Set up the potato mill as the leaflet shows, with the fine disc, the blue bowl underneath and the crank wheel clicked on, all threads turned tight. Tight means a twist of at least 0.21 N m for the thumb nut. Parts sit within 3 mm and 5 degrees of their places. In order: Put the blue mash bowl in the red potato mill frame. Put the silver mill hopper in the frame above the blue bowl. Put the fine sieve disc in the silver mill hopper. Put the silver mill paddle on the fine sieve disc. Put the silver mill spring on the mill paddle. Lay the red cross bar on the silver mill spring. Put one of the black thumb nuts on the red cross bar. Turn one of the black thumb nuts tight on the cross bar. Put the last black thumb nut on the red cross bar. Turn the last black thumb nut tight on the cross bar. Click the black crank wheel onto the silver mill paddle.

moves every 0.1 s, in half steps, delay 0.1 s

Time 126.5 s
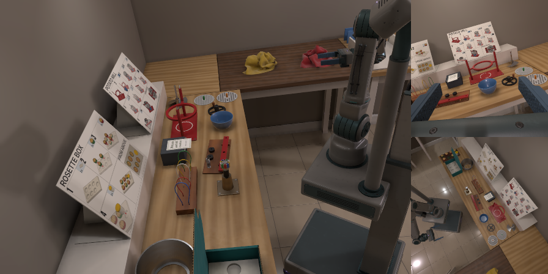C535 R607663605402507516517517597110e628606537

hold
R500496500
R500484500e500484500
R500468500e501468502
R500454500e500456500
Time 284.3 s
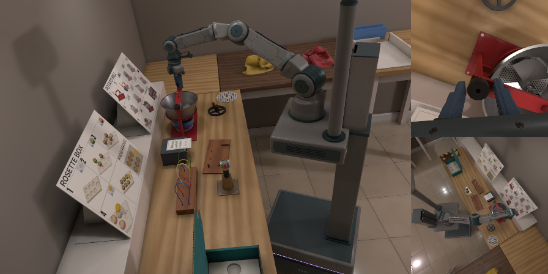C535 R438699654500600500554500416039e522630629

R500500500500392500500
R502500499500414500500
R499500498500446500500
R500500500500476500500
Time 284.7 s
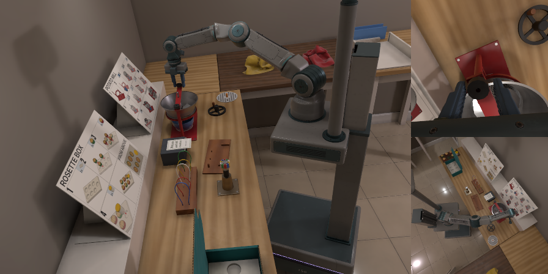C535 R438699654500600500597500475039e523632632

R500500500500494500461
hold
hold
hold
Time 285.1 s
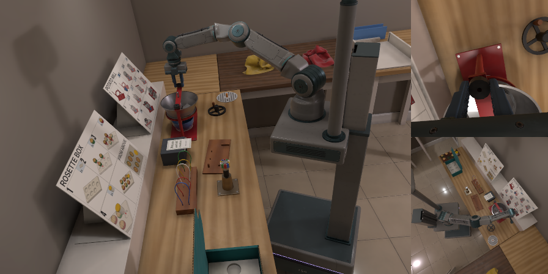C535 R438699654500600500599500486028e523632632

R502500499500514500500
R502500499500536500500
R502500499500568500500
R502500499500600500500
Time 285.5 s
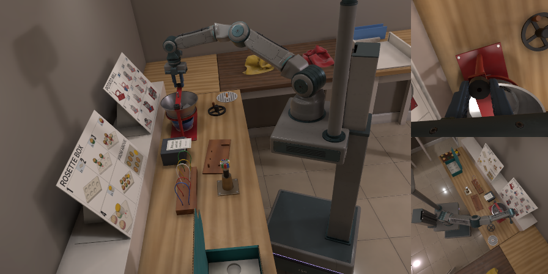C535 R438699654500600500597500476028e523632632

R504500500500618500500
R504500500500624500500e498490489
R504500500500626500500
R504500500500628500500
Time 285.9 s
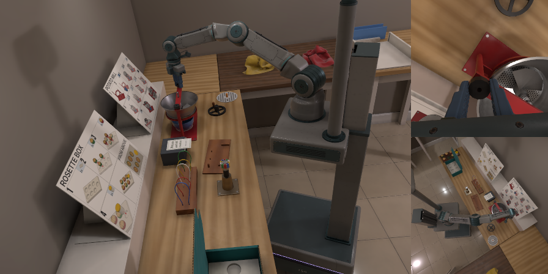C535 R438699654500600500554500416028e522630629

R505500497500626500500
R505500497500626500500
R505500497500626500500
R505500497500626500500e496488486
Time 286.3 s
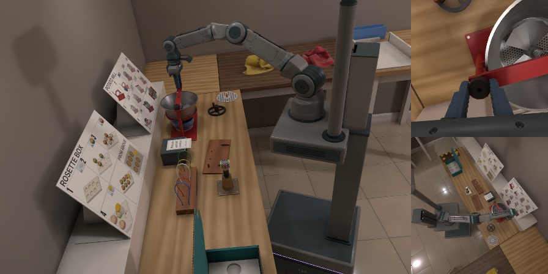C535 R438699655500600500469500405028e520629626

R505500497502626499500
R505500497502626499500
R505500497500626500500
R504500495500626500500
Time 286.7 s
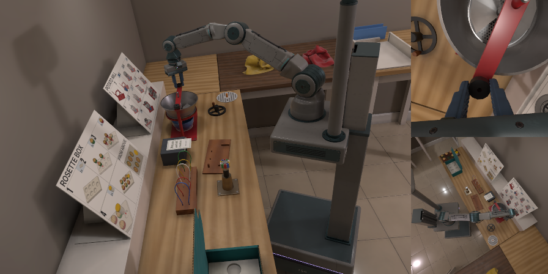C535 R438699655500600500407500464028e519627622

R504500495500626500500e494492482
R502500496500626500500
R502500496503620501500
R502500496503610501500
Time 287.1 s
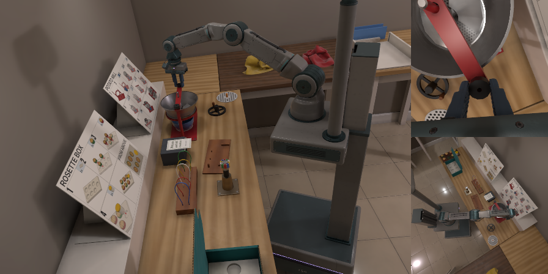C535 R438699655500600500413500549028e517626619

R501500497500598500500
R501500497501586502500
R501500497501578502500
R501500497500576500500
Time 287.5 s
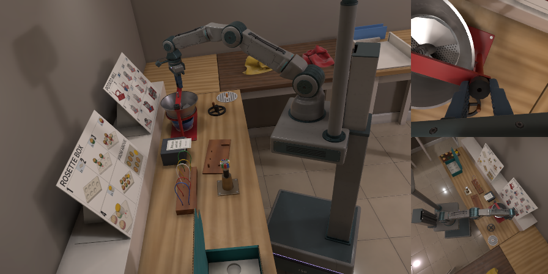C535 R439699655500600500465500594028e515625615

R502500499501568502500e499496494
R500500500503554501500
R500498500502536499500
hold
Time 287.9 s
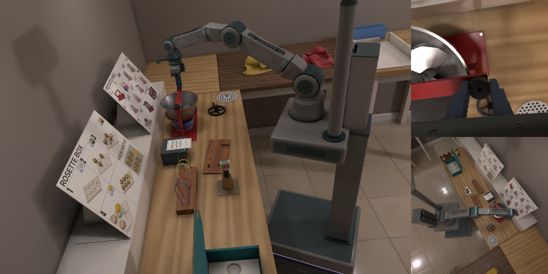C535 R439699655500600500509500600028e515625614

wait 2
R500500500
R500502500
hold
R500504500500502500514
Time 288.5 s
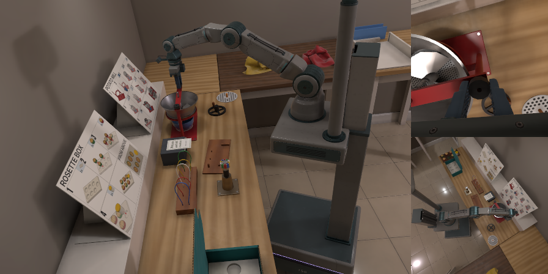C535 R439699654500600500516500599028e514625614

hold
R500502500
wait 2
R500496500
R500492500
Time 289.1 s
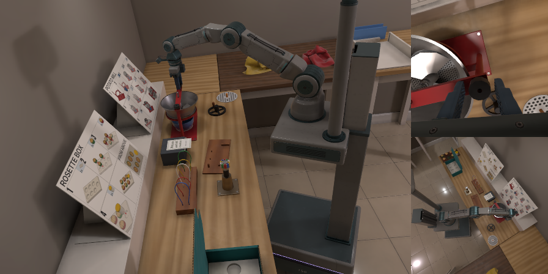C535 R439700654500600500517500599042e514625614

R500480500
R500472500
R500464500
R502464499
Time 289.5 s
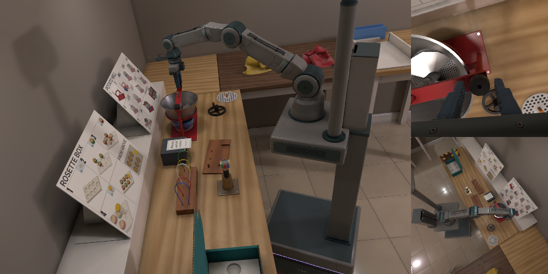C535 R438696654500600500517500599042e515625613

R500470500
R500480500
R500490500
hold
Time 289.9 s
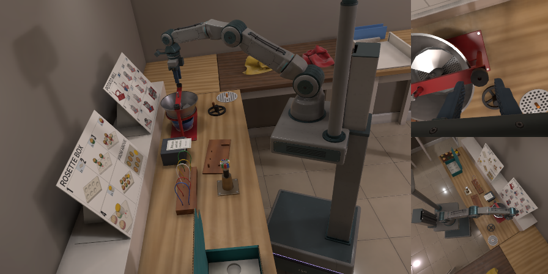C535 R439690654500600500517500599042e515623613

hold
hold
R505500501503494501500
R513500502505484501500
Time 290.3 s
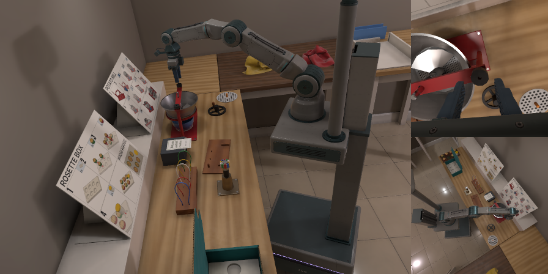C535 R439690654500600500517500599042e515623613

R527498503507464500500
R537500504511446498500
R548500507517430497500
R553502504519418493497e550438490
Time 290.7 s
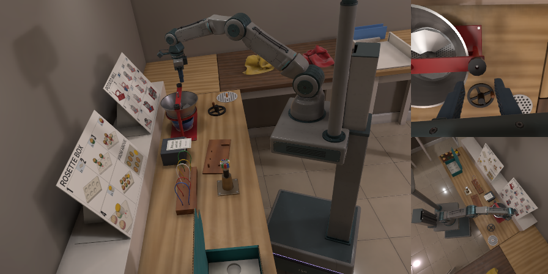C535 R445690655499600507488493599042e520616611

R552504502520412491500
R550508503520410486500
R548510502521410481500
R545512502522410478500
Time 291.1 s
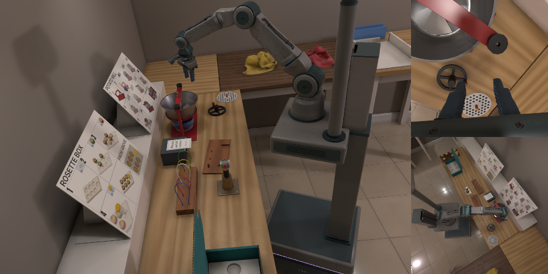C535 R455691656498598521431484571039e529604609

R540514502520410475500
R538516501520410470500
R537518499521412465500
R535520496522412462500e515488494
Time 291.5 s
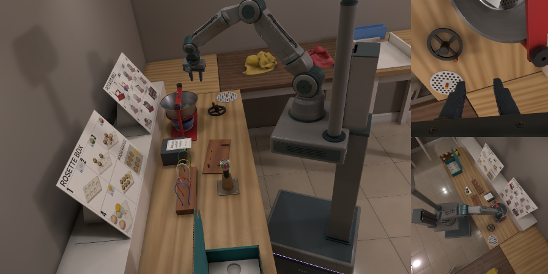C535 R464694656498594534401494513039e535599606

R533520497521414460500
R532522500520416458500
R531524498518418455500
R530526496517418453497
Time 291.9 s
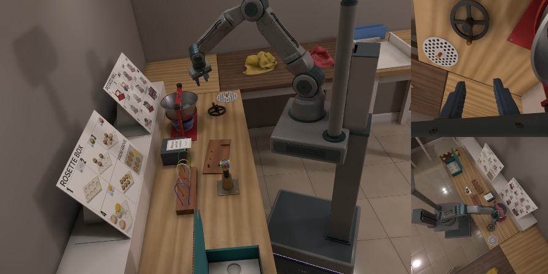C535 R470699656499588547414524454039e538596604

R529528497517418450497
R529530497516418449500
R527534498517420446500
R526536497517422446500
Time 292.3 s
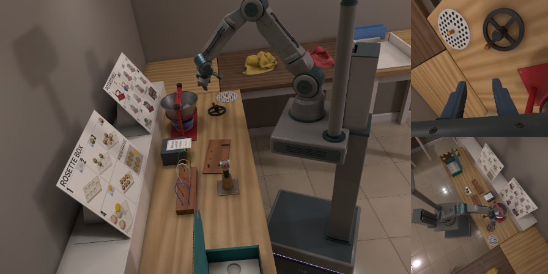C535 R476705655499582557467554423036e537596603

R523538496517422446500e486510504
R521540497516424444500
R520542498518426443500
R518544494520426442500
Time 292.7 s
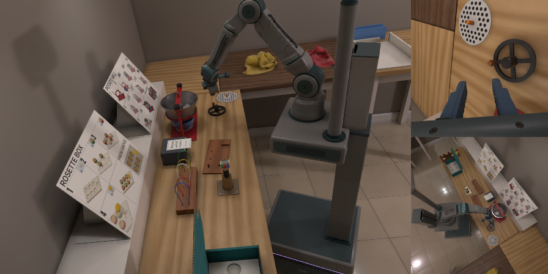C535 R481713655496575566534563430036e534598603

R514544492520428440500
R512546493520430440500
R510548494522430439500
R510548494524432438500
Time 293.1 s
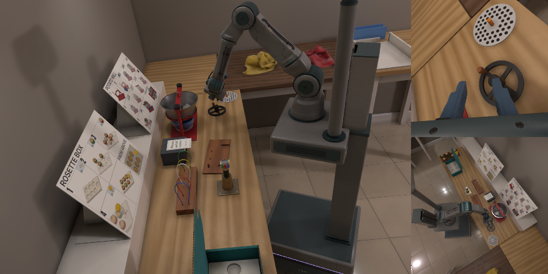C535 R484722654491568573585544470036e528603602

R506544494521440441500
R503540494519450449500
R502528496516466463500
R502518496510480478500
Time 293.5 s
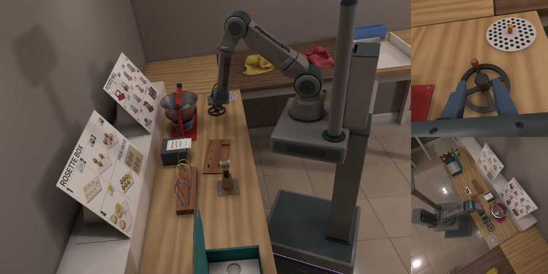C535 R485731652486562577599508512036e519611600

R501508497506490490500
hold
hold
hold
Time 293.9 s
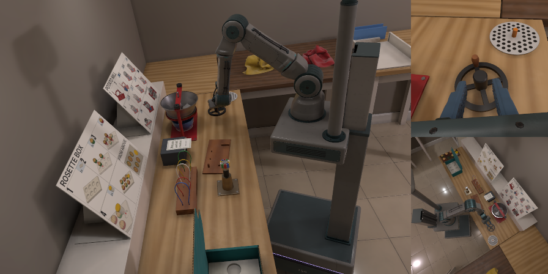C535 R485733652485560579598500519036e516613599

R500502504
R499506510498500501500
R498514517497500499500
R498520524
R496524528
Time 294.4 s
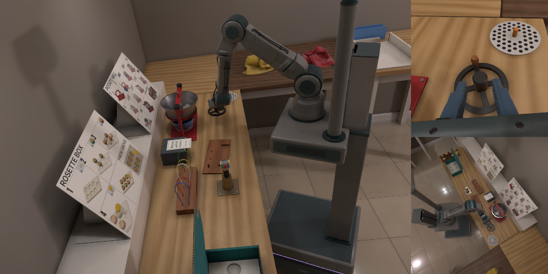C535 R485734654485561578598500519036e516614600

R496524528
R496522525
R496520521
R496514514
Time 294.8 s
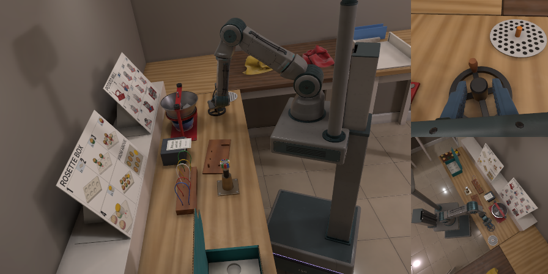C535 R484739659485561578598500519036e514619604

R498508508
hold
hold
R500500500
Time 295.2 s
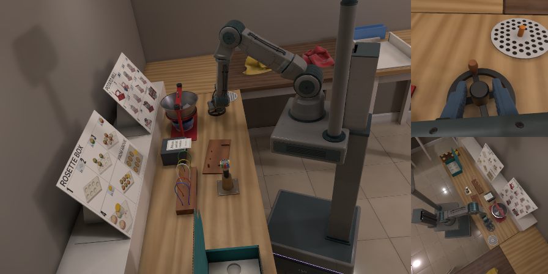C535 R484741662485561578598500519036e513621605

hold
R500500500500500500464
hold
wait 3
R500494500
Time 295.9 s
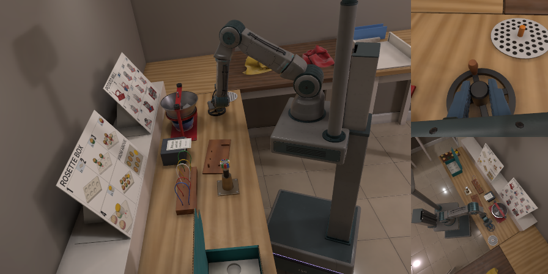C535 R484741662485561578598500519024e513621605

R500486500
R500468500
R500450500500498500500
R499426498500494500500
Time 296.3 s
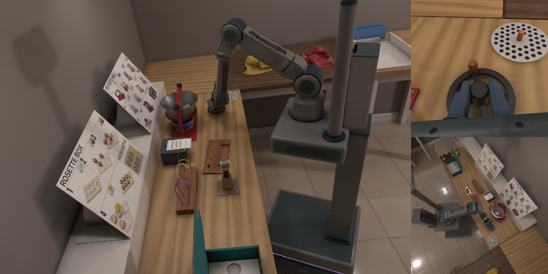C535 R483737662485561578598500519024e514619604

R496406498500492500500
R490390494500492500500
R483386491500492500500
R475384485500490500500
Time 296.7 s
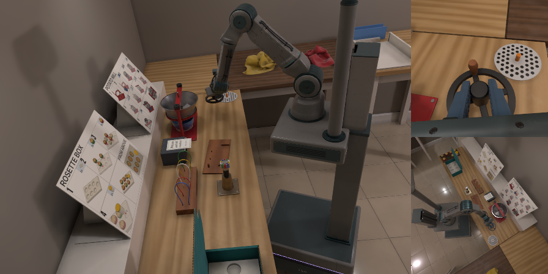C535 R482717661481561577597500524024e525604600

R466386478500488500500
R453392472500488500500
R441404463500486500500
R428416452500480500500
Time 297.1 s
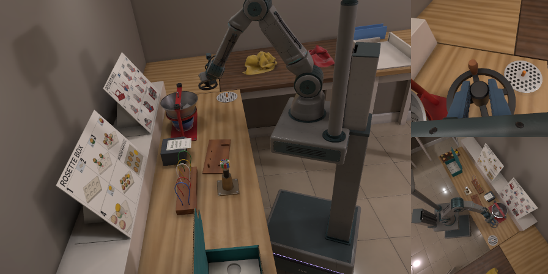C535 R475695656474561575595500532024e539591591

R418430443501474502500
R413446437501472502500
R409464435500472500500
R412482436500474500500
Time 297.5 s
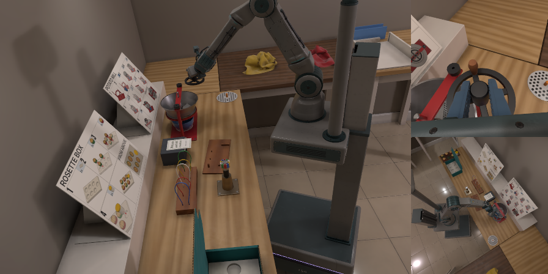C535 R458681644461561569587501549024e544588586

R416496440500478500500
R429506449501482502500
R442512460501486502500e470520504
R462510474
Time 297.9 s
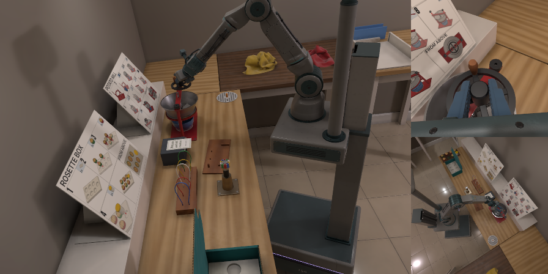C535 R442681632452561563579500561024e539590585

R478506485500496500500
R490504494
hold
hold
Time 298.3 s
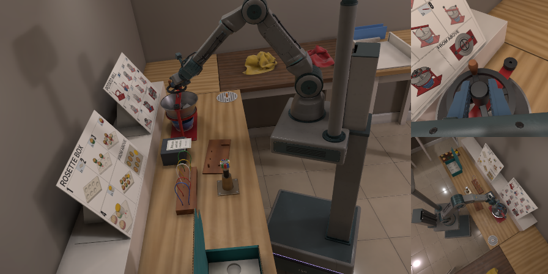C535 R437682629450561562578500563024e535593585

hold
R502498499
hold
hold
hold
R500498500
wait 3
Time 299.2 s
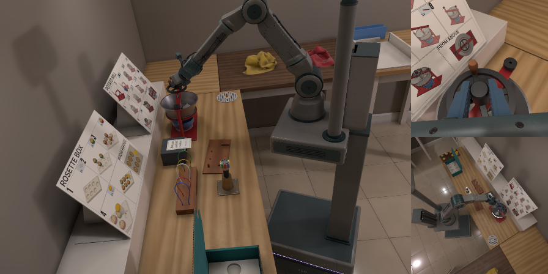C535 R437682629450561562578500563024e535593585

R502504499
R502508499
R500514500
R500518500
R499522498
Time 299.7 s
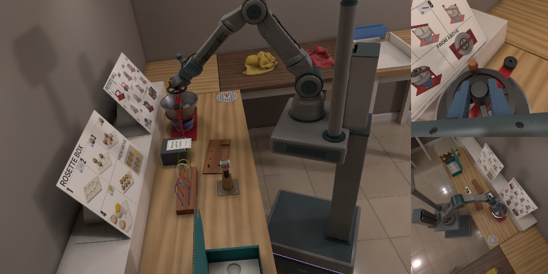C535 R437683629450561562578500563024e535593585

R501522497
R502522499
R500520500
R500518500
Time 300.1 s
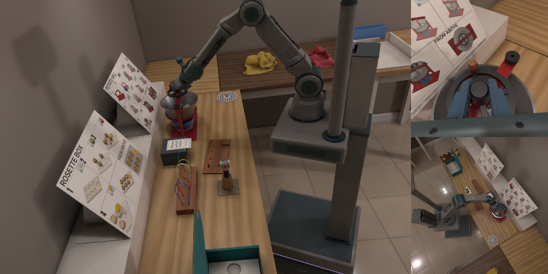C535 R437688629450561562578500563024e532595585

R500516500
R500510500
R500506500
hold
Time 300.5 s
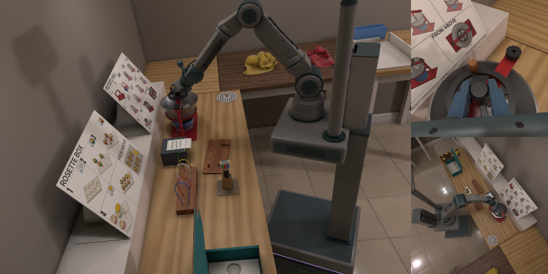C535 R437691629450561562578500563024e530596586

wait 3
R500504500
R500508500499500498500
R502514499496500498500
R503520501
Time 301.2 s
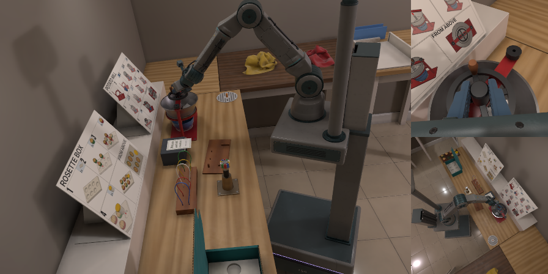C535 R437691629450561562578500563024e530596586

R502524499
R502526499495500496500
R502526499
R502524499
